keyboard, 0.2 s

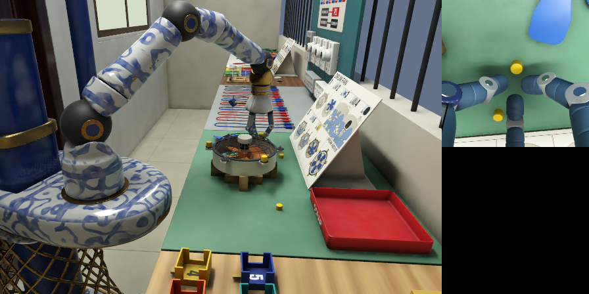R 130 394 1075, 0 100 0, 66 0 75, 14, tips 0 -17 145, 13 8 144, -11 6 144. Base. Camera 1256, 0 38 93, 100 -1 0

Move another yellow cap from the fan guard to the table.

> r27 s8 e9 z3 thumb 0 2 -1 index -3 -2 -2 middle 5 -2 -2
